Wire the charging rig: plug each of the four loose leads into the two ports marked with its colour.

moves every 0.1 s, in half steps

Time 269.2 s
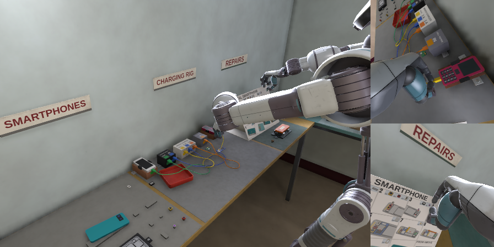C526 R647635672484597521454474585004t524541633i527576636m509554593e771552602 L564695612523592533554460574000t522451634i528434637m508445593e551613504

L489500511t501495499i500501499
L487500510t503497498i501504498
L487500510t504492495i502508495m500500497
L487500512t505488493i503513493m501501496
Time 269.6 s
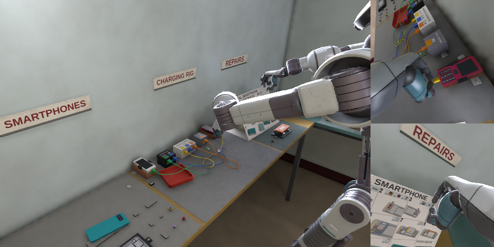C526 R648635672484596521454474585004t524541633i527576636m509554593e771552602 L564695612524592532554460574000t521450634i528433637m508445592e552613505

Lt504487493i502513492m501500496
Lm500500496
Li495511493m500500496
Li494510494m500500496
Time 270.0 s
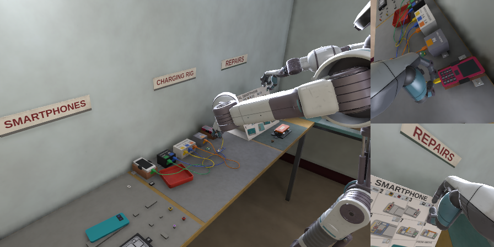C526 R647634672484596521454474585004t524541633i527576636m509554593e771552602 L563696612523592533553460575000t521449634i536436636m509446586e552613505

Lm500500496
L491494512t504491494i494509494m500500498
L499496504t504499497i494501497m500500503e496492500
L503500499t505507499i496493498m500500507e494494500
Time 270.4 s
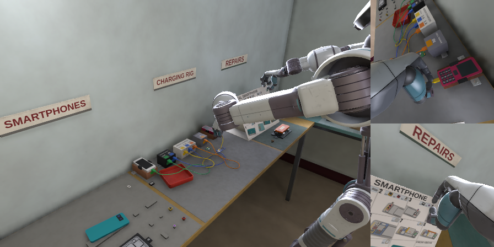C526 R647634673484596521454474585004t524541633i527576636m509554593e771552602 L563695612523591533553460574000t518450633i528434636m509446584e552612505

Lt506510501i499490500m500499506
L501500496t504509501i499490501m500499504
L504498495t500505501i499495501m500500503
L505500493i500499500m500501503
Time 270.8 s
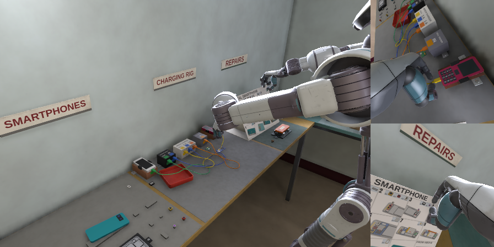C526 R647635673484597521454474585004t524541633i527576636m509554593e771552602 L564695611523592533554460574005t524460633i526423636m509445592e551612505

L504504491t499500500
hold
L499500497
hold
hold
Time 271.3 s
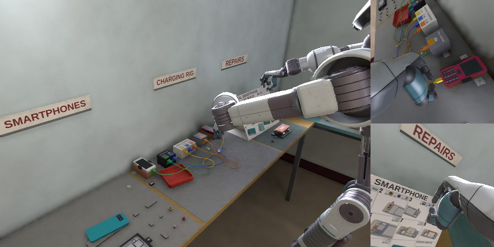C526 R647635673484597521454474585004t524541633i527576636m509554593e771552602 L564696610523592533554460574004t524460633i527424636m509446593e550613503

hold
L503490497t500503500i499497500
L507478492t500507500i499493500
L513456484t501510501i499491500
L521438474500504500500t501511501i499490500
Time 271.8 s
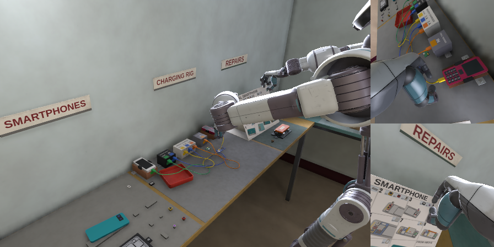C526 R647635673484597521454474585004t524541633i527576636m509554593e771552602 L565693609523592533554460574011t524464633i526419636m509446593e548612502

L531428461497514503500t500511502i499490501e464472477
L535428450494526504500t497511506i498489506e462466476
L538436448493536506500t496508508i497491509
L535446450493538508500
